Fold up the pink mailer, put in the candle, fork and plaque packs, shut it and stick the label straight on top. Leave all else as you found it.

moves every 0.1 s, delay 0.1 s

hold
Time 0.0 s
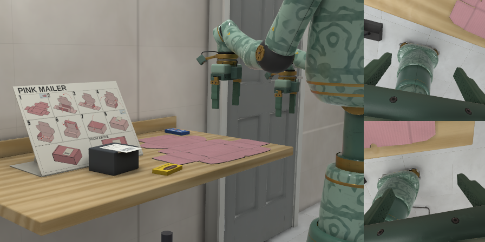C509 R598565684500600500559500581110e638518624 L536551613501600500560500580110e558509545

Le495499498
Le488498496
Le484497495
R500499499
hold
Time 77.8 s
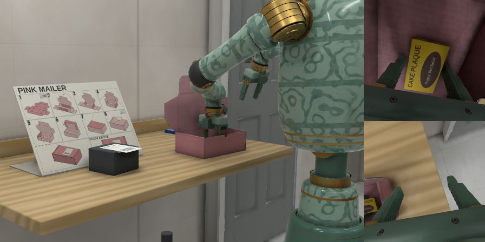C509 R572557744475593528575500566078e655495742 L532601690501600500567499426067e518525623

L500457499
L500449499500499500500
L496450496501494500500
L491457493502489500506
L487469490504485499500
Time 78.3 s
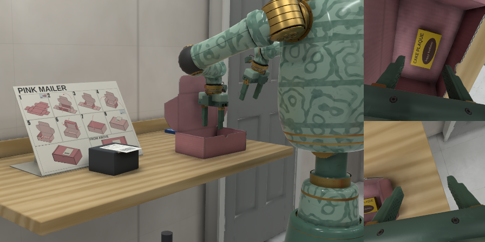C509 R572557744475593528575500567078e655495742 L531578689500600502572501430067e510515621

L485479489505483499500
L484484488504482499500
L484485489504481499500
L484486489505481499500
L484486489505482500500
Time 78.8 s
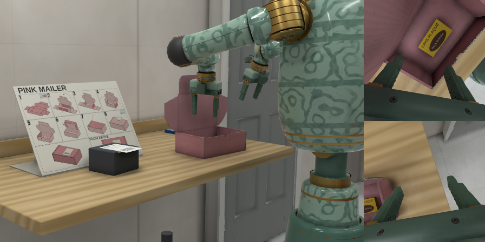C509 R572557744475593528575500567078e655495742 L522567684499599511590506457073e501508610

L484485489505482500500
L484485489505482499500
L484486488505482499500
L484486488504482500500
L484485489504482500500
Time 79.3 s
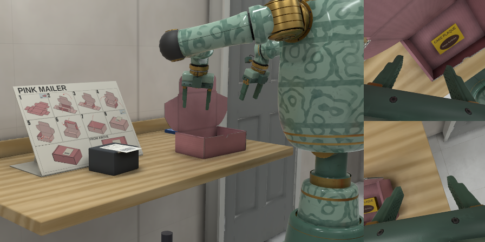C509 R572557744475593528575500567078e655495742 L514559678494598519599508491073e495504599

L484485489505482499500
L484486489505482499500
L484486488505482500500
L484485488505482500500
L483485489505482500500
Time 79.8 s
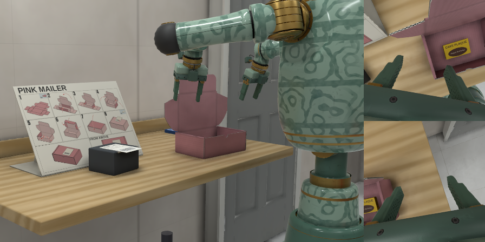C509 R572557743475593528575500567078e655495742 L505552672487596525596506526073e492499589

L483486489505482500500
L483486488505482500500
L484486488504482499500
L485486488504483499500
L487488490504486500500
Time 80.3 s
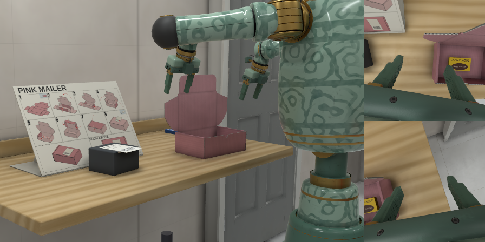C509 R572557743475593528575500567078e655495742 L496544665479594528582502557073e491495580

L490491493503489500500
L495495496
hold
hold
hold
B503500500
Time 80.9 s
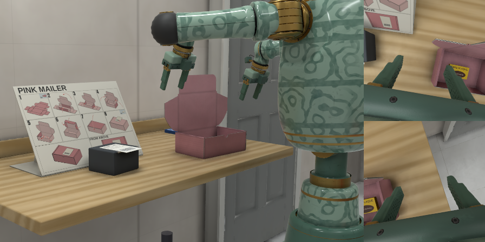C509 R572557744475593528575500567078e655495742 L492541663475593528574500567073e491493577

B507499500
B512498500
B516498500
B520497500
B523497500
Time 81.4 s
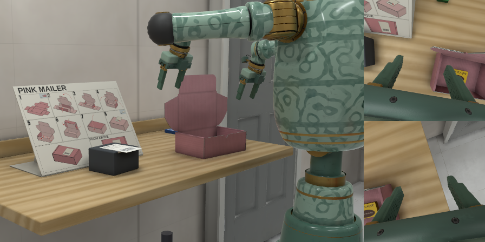C509 R568557748475593528575500567078e652495746 L489541667475593528574500567073e488493580

B524497500
L499500500 B525496500
B525496500
B522497500
B520497500
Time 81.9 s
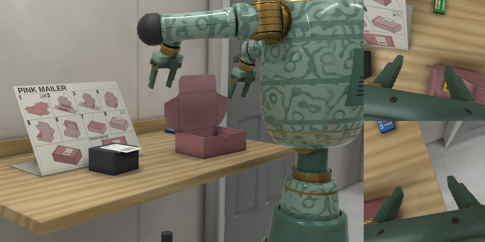C509 R560557759475593528575500566078e645495757 L481541678475593528574500567073e480493591

B517498500
B512498500
B507499500
hold
hold
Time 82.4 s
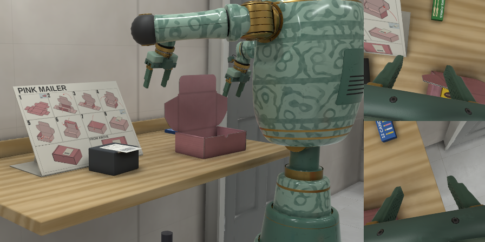C509 R556557764475593528575500567078e640495763 L476541683475593528574500567073e475493597

hold
hold
hold
R500501500
R500505499e501511500 L500498499e499502500
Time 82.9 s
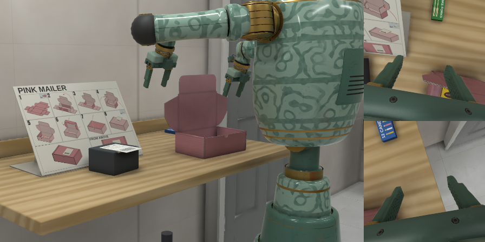C509 R556557764475593528575500567078e640495763 L477541683475593528574500567073e475493597

R500509499e501519500 Le498504501
R501513500e501522501 Le497507501
R500515501e501523502 Le497508502
R500518500e500526502 Le496509502
R500519499e500526502 Le496509502
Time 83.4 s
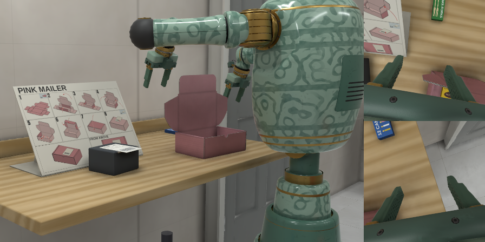C509 R556563764475593528575500566078e640504763 L476541683475593528574500567073e474495597

R500519499e500526502 Le496509503
R500518500e500525502 Le496509503
R501517500e500524502 L501500500e496509503
R501514500e500521502 Le497507503
R501511499e500518502 Le497506502
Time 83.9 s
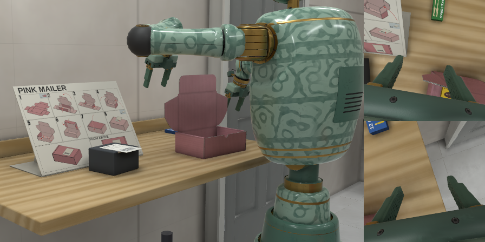C509 R556574764475593528575500567078e640518764 L477541683475593528574500567073e472500598

R500507499e500513501 L500500499
Re500509500
hold
L501500500
hold
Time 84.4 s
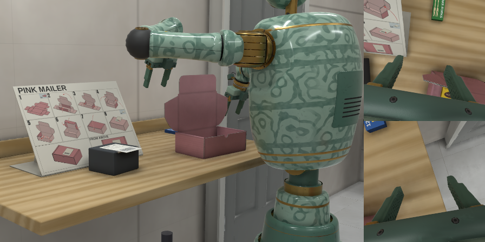C509 R556576764475593528575500567078e640524765 L477541683475593528574500567073e471502599

hold
R500498500 L500498500
R500488500 L500486500
R499475500 L500474501
R495464502 L495469509500499500500
R487460505 L489474519
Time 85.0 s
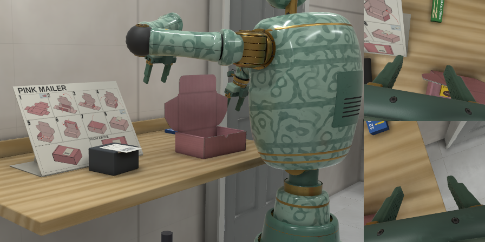C509 R556571764475593528575500566078e640521765 L476535683475593528574500567073e471499600

R472472511501499501500 L482496529500498500500
R459487517 L477518535500498501500
R454497519502498501500 L476529538500497501500
R452499519502498502500 L476531538501497501500
R453500519502498503500 L477530538501498501500
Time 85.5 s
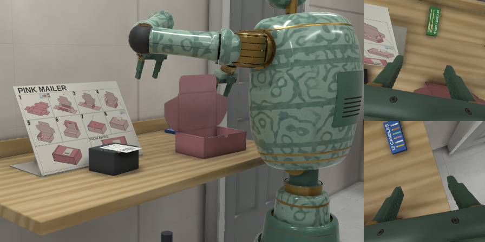C509 R540559770474592529574500568078e625517766 L466536699474593526572500570073e472500614

R453500519 L477530538501498501500
R452500519502498502500 L476531538501497501500
R453501518503498503500 L476531537
R456509517 L479534535502498502500
R461518516503499502500 L482538531502498502500
